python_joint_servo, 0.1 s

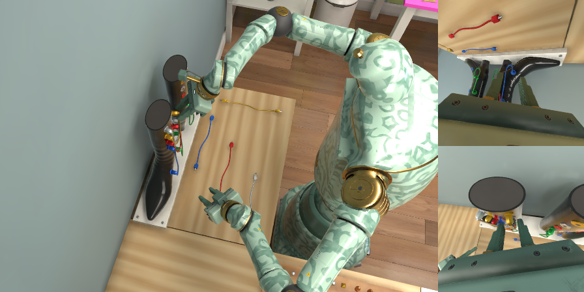R joints 103 10 -87 82 89 -85 80, 610 39 340, 58 22 -79, 35 -94 -1, 27. L joints 67 69 -93 122 23 -30 -113, 486 209 141, 67 -48 -57, 58 82 0, 34. Torso joints 340. Base. Camera 348 730 1459, 9 -47 -88, -97 -22 2
right.servo_j([1.793, 0.182, -1.510, 1.430, 1.558, -1.486, 1.397])
right.gripper.move(0.027)
left.servo_j([1.176, 1.197, -1.630, 2.131, 0.395, -0.516, -1.975])
left.gripper.move(0.034)
torso.move(0.340)
base.move(0.000, 0.000, 0.000)

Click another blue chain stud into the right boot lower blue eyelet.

right.servo_j([1.788, 0.246, -1.537, 1.546, 1.557, -1.450, 1.388])
left.servo_j([1.174, 1.194, -1.630, 2.128, 0.392, -0.515, -1.973])
torso.move(0.341)
